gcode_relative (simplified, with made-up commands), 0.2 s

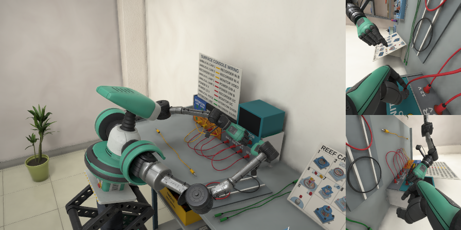R 608 -412 171, 72 8 -69, -11 99 0, 13, tips 15 27 124, 15 67 125, 6 43 74, -10 40 66, -21 38 59. L 667 -209 129, 71 -1 -70, 1 100 0, 0, tips 16 -36 124, 16 -55 125, 7 -44 70, -10 -40 62, -21 -39 56. Base. Camera -316 -1226 948, 43 79 -43, 88 -48 0

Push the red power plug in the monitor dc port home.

T1 G91 G1 X0.0 Y0.0 Z0.0 A0.0 B0.0 C0.0 S12.8
T2 G91 G1 X6.3 Y1.3 Z-0.2
T2 M100 (thumb) -0.3 -2.3 -0.2
T2 M100 (index) 0.7 2.3 -0.2
T2 M100 (middle) 0.0 -0.1 -1.6
T2 M100 (ring) 0.1 -0.9 -1.8
T2 M100 (little) 0.4 -0.7 -0.9
